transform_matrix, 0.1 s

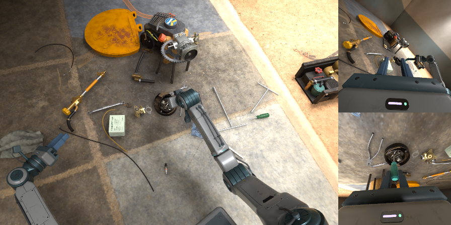R 746 -415 134, 57 -15 -81, 25 97 0, 20. L 822 90 209, 38 -92 -9, -69 -35 64, 33. Camera 228 87 1167, 39 -36 -85, -61 -79 6
right matrix: -0.784 0.251 0.567 0.746 0.202 0.968 -0.150 -0.415 -0.586 -0.003 -0.810 0.134; gripper: 0.020
left matrix: 0.616 -0.689 0.382 0.822 0.184 -0.346 -0.920 0.090 0.766 0.637 -0.086 0.209; gripper: 0.033

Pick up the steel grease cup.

right matrix: -0.785 0.103 0.611 0.730 -0.032 0.978 -0.205 -0.443 -0.619 -0.180 -0.765 0.156; gripper: 0.000
left matrix: 0.615 -0.689 0.382 0.822 0.184 -0.346 -0.920 0.090 0.766 0.637 -0.086 0.210
